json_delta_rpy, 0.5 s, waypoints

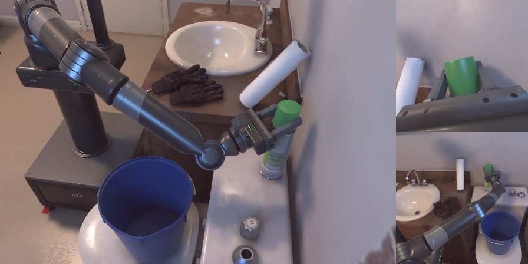R 383 836 523, -43 83 35, 88 47 -2, 56. Camera 992 699 1023, -71 -11 -70, -15 99 0

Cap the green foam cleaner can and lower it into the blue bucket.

{"arm": {"position": {"x": 0.2, "y": 0.0, "z": -5.6}, "rotation": {"roll": 0.0, "pitch": -0.3, "yaw": 0.0}, "grip": 0.47}}
